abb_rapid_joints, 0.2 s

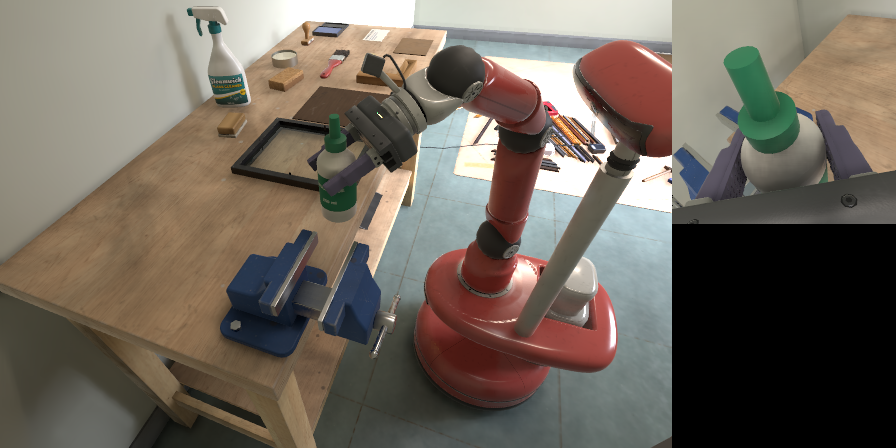R joints -41 3 20 58 -20 58 -162, 376 435 1095, 65 62 -44, 69 -72 0, 54. Torso joints 178. Camera 191 828 1424, 29 -65 -71, -93 -36 -5
MoveAbsJ [-41.5,3.0,20.2,57.7,-19.7,57.6,-162.0], vmax, fine, tool0;
g_MoveTo 53.8;
Set_torso [178.4];

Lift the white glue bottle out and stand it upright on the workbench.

MoveAbsJ [-37.4,-1.4,17.1,67.1,-17.2,52.5,-161.8], vmax, fine, tool0;
g_MoveTo 50.0;
